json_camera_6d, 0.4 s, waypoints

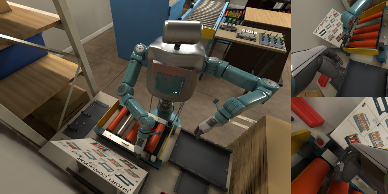R -33 344 853, -3 65 76, -47 66 -59, 13, tips 18 26 107, 19 64 108, 6 44 69. L 296 197 751, -2 65 76, 89 -33 31, 20, tips 15 -29 125, 21 -64 125, 4 -64 125. Base. Camera 941, 1 -65 -76
{"right": {"position": [-0.033, 0.344, 0.853], "rotation": [0.883, 0.375, -0.283, -0.469, 0.658, -0.589], "gripper": 0.013, "thumb": [0.018, 0.026, 0.107], "index": [0.019, 0.064, 0.108], "middle": [0.006, 0.044, 0.069]}, "left": {"position": [0.296, 0.197, 0.751], "rotation": [-0.453, -0.682, 0.574, 0.891, -0.332, 0.309], "gripper": 0.020, "thumb": [0.015, -0.029, 0.125], "index": [0.021, -0.064, 0.125], "middle": [0.004, -0.064, 0.125]}, "base": [0.000, 0.000, 0.000]}

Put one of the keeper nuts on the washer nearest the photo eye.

{"right": {"position": [-0.054, 0.315, 0.836], "rotation": [0.883, 0.375, -0.283, -0.469, 0.658, -0.590], "gripper": 0.014, "thumb": [0.018, 0.025, 0.107], "index": [0.018, 0.066, 0.108], "middle": [0.006, 0.044, 0.072]}, "left": {"position": [0.296, 0.197, 0.751], "rotation": [-0.453, -0.682, 0.574, 0.891, -0.332, 0.309], "gripper": 0.021, "thumb": [0.015, -0.029, 0.124], "index": [0.021, -0.064, 0.125], "middle": [0.004, -0.064, 0.125]}, "base": [0.000, 0.001, 0.001]}
